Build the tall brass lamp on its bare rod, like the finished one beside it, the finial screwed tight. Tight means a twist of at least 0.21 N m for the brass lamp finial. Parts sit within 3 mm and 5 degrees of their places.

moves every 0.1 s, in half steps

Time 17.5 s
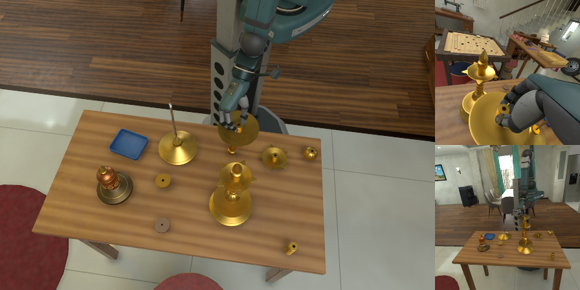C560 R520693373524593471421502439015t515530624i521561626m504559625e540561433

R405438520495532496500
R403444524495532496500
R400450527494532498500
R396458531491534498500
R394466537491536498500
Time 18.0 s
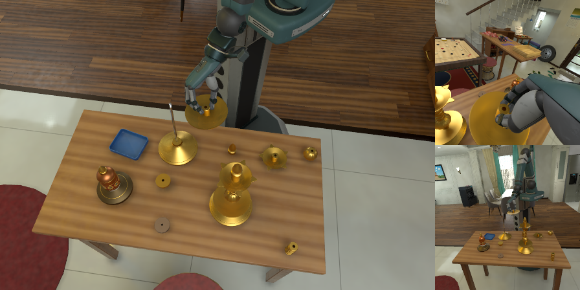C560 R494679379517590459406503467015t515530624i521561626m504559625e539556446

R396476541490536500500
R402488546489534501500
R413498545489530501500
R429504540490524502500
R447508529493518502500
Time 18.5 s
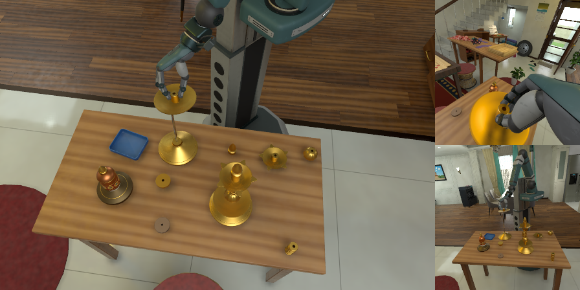C560 R472678389505586448400501491015t515530624i521561626m504559625e532557449

R466510519496510502500
R483508512499506502500
R492504506
hold
hold
Ri500485494m501496498
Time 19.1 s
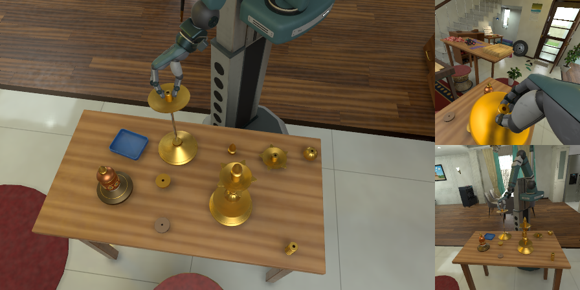C560 R469680391503585447400500495015t515530624i521561626m504559625e528559448

R500500500502498501500
R500502500506494502500
R500506500511488506500
R500514497515484507500
R500518497513486506500
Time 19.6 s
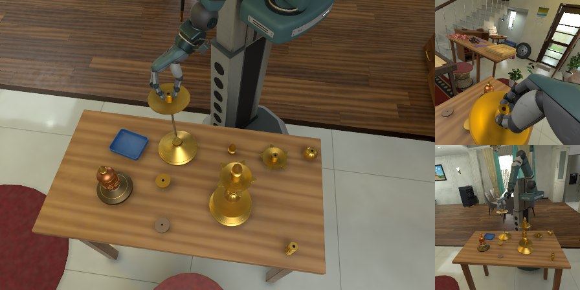C560 R469682391503589454401497487015t515529624i522560625m504559625e527560447

R498518499507492504500
R500516500
R502514501
R502510501
hold
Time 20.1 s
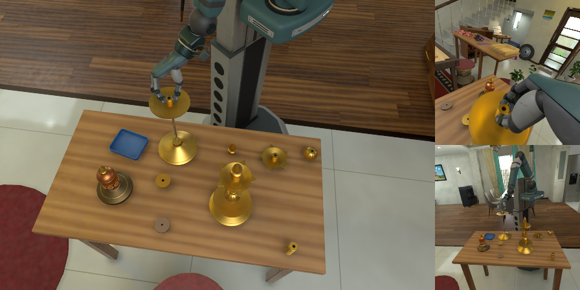C560 R469686391504590457401496484015t515529624i522560625m504559625e524562445

hold
hold
hold
hold
R500506500
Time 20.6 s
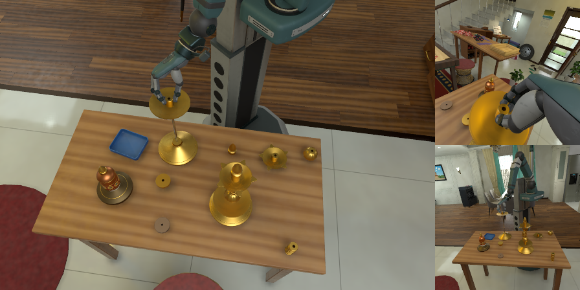C560 R469687391504590457401496484015t515529624i522560625m504559625e524562444

R500518500
R500536500
R500554500t504518494m500497499
R500574500
R500588500
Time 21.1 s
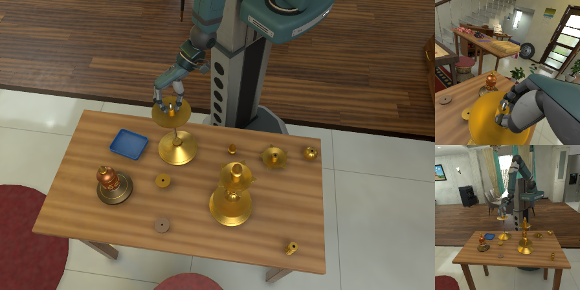C560 R469698390504590457401496484015t516529624i522560625m504559625e516569438

R500596500
R499598502
R499600502
R499598502
R500592500
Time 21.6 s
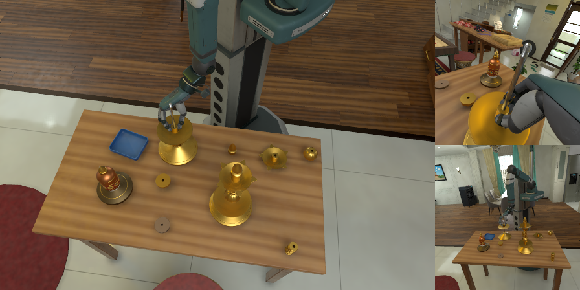C560 R468724390504590457401496484015t516529624i522560625m504558625e501591426

R502582501
R502566501
R500548503
R499530502
R499516502
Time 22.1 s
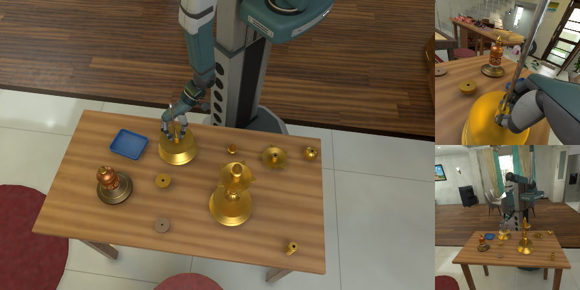C560 R468740390504590457401496484015t516529624i522560625m504558625e495607422

R500506500
R500500500
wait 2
R500500500t502509498i499492498m500499500
Rt499500500i500499500m500500501
Rt500498500i500502500m500502500
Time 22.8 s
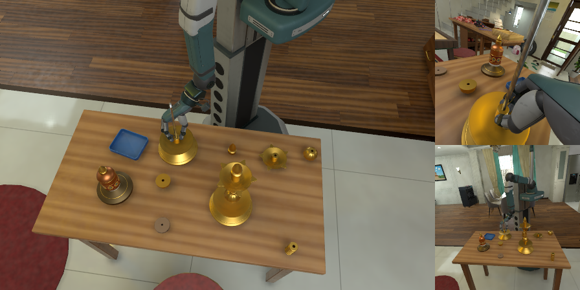C560 R468741390504590457401496484017t516528624i522561626m504559625e495608422

Rt500496500i500504500m500505500
Rt500490500i500512499m500509499
Rt500477499i499523499m500524500
Rt500473500i499530500m500529501
Rt499480500i499523500
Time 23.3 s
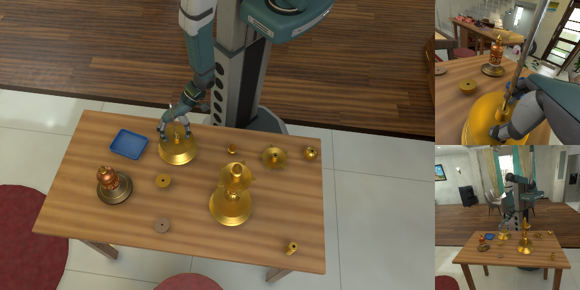C560 R468741390504590457401496484068t516503624i522588626m504585626e495608422

Rm500515500
hold
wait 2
Rm500502500
hold
R500496503
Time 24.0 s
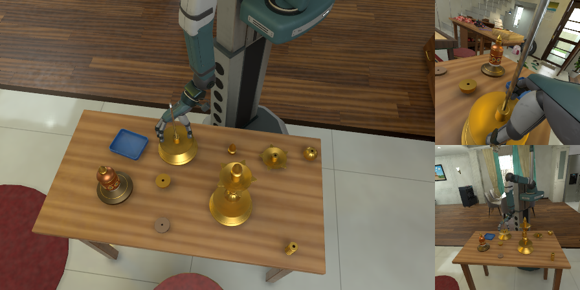C560 R468741390504590457401496484082t515498624i521595625m504595625e495608422

R501490508
R502480520500502500500
R505470532500506500500
R520470545497506500500
R542480550497506500500m500499500
